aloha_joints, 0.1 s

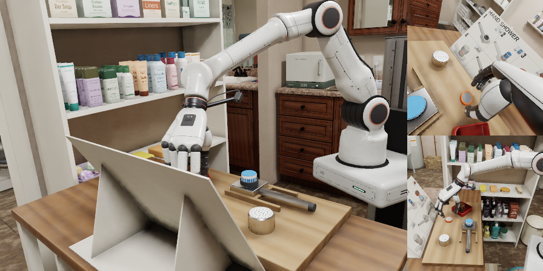R joints 6 26 89 24 58 -93, 695 42 89, 0 0 -100, 66 75 0, 63, tips 21 25 177, 34 108 178, 9 109 178, -14 57 94, -31 55 85. Torso joints 432. Base. Camera 982 779 446, -37 -88 -28, -91 40 -6
[0.111, 0.451, 1.560, 0.424, 1.015, -1.622, 0.46, 0.021, 0.025, 0.177, 0.034, 0.108, 0.178, 0.009, 0.109, 0.178, -0.014, 0.057, 0.094, -0.031, 0.055, 0.085, 0.432, 0.000, 0.000, 0.000]

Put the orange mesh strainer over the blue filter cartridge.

[0.109, 0.444, 1.572, 0.430, 0.999, -1.622, 0.46, 0.021, 0.025, 0.177, 0.034, 0.108, 0.178, 0.009, 0.109, 0.179, -0.014, 0.057, 0.094, -0.030, 0.055, 0.085, 0.432, 0.000, 0.000, 0.000]
